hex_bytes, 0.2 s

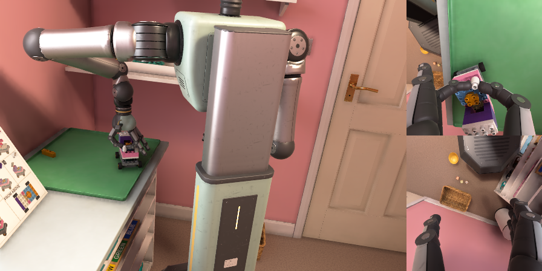R 136 624 1435, 0 100 0, -94 0 -33, 126, tips 0 -75 145, 23 74 147, 0 74 147, -23 74 147. L -255 618 1250, 3 100 -2, -99 4 12, 10, tips 0 15 128, 23 -86 142, 0 -12 130, -23 -87 141. Base. Camera 716, 3 39 92, 100 -9 0

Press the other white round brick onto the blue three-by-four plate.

8008008008008008000008008008008008008008008008008008008008037FF81A800800800FFF800800800800800800800800800800800800800800800
